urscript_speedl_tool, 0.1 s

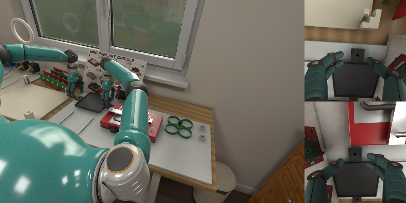R -197 567 795, 0 100 1, -26 1 -96, 55, tips 0 -37 145, 12 36 147, -12 35 147. L -404 569 848, 0 100 0, 26 0 96, 55, tips 0 37 145, 12 -36 146, -12 -36 147. Base. Camera 636, 6 56 82, 99 -11 0

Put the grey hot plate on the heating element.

speedl(in_tool([-0.001, 0.001, 0.032, 0.00, 0.00, 0.00]), a=5) # right
rq_move(150) # right
set_thumb([0.000, 0.033, 0.000]) # right
set_index([0.000, -0.023, 0.000]) # right
set_middle([0.000, -0.022, 0.000]) # right
speedl(in_tool([-0.007, 0.004, 0.031, 0.00, 0.00, 0.00]), a=5) # left
rq_move(148) # left
set_thumb([0.000, -0.023, 0.000]) # left
set_index([0.000, 0.022, 0.000]) # left
set_middle([0.000, 0.023, 0.000]) # left
set_base([0.000, 0.000, 0.00])
